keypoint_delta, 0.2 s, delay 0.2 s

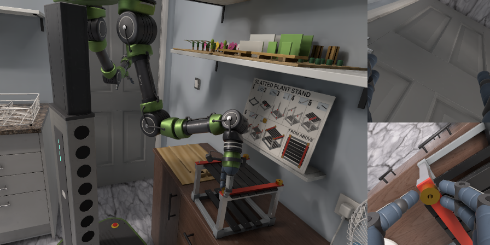R 185 462 688, 0 100 9, 11 -9 99, 26, tips 0 -22 144, 12 22 146, -12 22 146. L -469 360 1946, 1 88 48, -74 33 -59, 126, tips 0 75 145, 12 -74 147, -12 -74 147. Base. Camera 1471, 3 32 95, 100 -8 0

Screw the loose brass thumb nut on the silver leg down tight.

R508499503512499510458502478t500507499i500494500m500493499 L500500500 B500500500
